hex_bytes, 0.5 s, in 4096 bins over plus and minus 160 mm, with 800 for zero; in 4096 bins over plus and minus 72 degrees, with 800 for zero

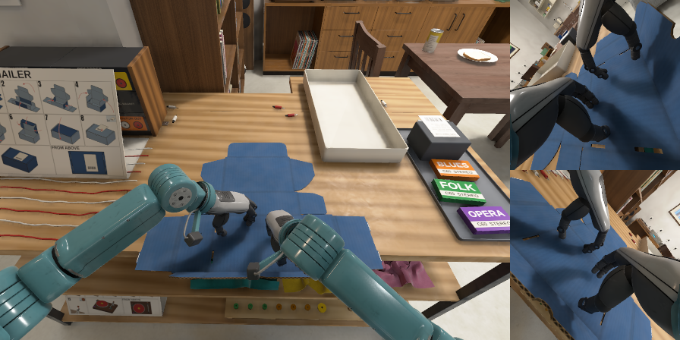R 48 524 272, 0 100 0, -17 0 99, 58, tips 15 12 124, 21 84 126, 4 84 125. L -48 537 330, 0 100 1, -87 1 -49, 50, tips 15 -16 124, 21 -81 125, 4 -82 125. Base. Head 0 46. Camera 554, 0 72 70, 100 0 0

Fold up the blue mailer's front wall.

8047FF8C88008008006038008008008008008008008008008008008008008008006777FF81D8087FA7E47FD8007F4800800800800800800
